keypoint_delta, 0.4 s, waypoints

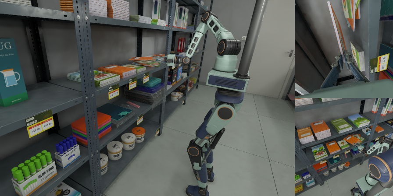R 75 225 1481, -96 6 29, 6 100 -1, 7. Base. Camera 1263, 2 38 93, 100 -5 0

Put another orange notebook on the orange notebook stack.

R420492363510507527509494526 B500500500
